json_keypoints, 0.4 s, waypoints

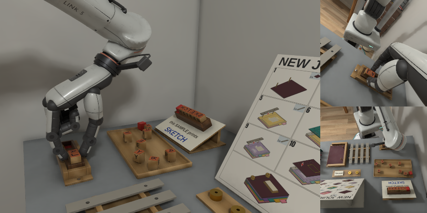R 476 34 50, -5 1 -100, -95 32 5, 8, tips 21 46 176, 22 89 178, 9 63 89, -15 61 79, -31 59 73. Base. Camera 223 -442 295, 72 64 -27, 66 -75 2
{"arm": {"points": [482.1, 31.9, 169.5, 489.2, 29.1, 48.9, 462.3, 38.2, 50.5], "thumb": [21.4, 46.4, 176.2], "index": [22.0, 89.0, 178.0], "middle": [9.5, 63.4, 89.1], "ring": [-14.5, 60.8, 79.2], "little": [-31.2, 59.3, 72.6]}, "base": [0.0, 0.0, 0.000]}

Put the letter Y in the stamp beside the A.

{"arm": {"points": [482.3, 31.8, 193.9, 501.3, 25.1, 72.6, 450.6, 42.0, 75.5], "thumb": [21.4, 29.5, 176.2], "index": [21.4, 104.1, 177.9], "middle": [9.0, 63.0, 98.6], "ring": [-14.5, 58.7, 87.4], "little": [-30.3, 56.7, 78.8]}, "base": [0.1, 0.0, 0.000]}
